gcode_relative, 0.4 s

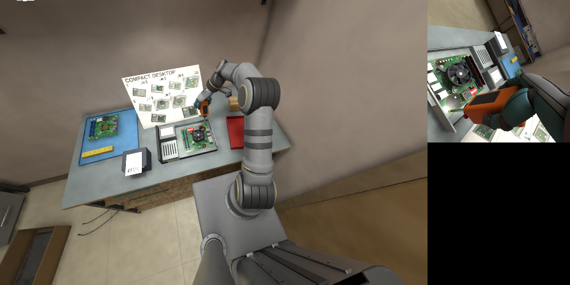R 546 41 187, 22 1 -98, -17 98 -3, 36, tips 13 14 104, 17 62 105, 4 63 105. Base. Camera 3 140 744, 49 -14 -86, -28 -96 0

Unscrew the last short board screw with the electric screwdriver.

G91 G1 X0.4 Y0.5 Z-0.3 A0.0 B0.0 C0.0 S21.0
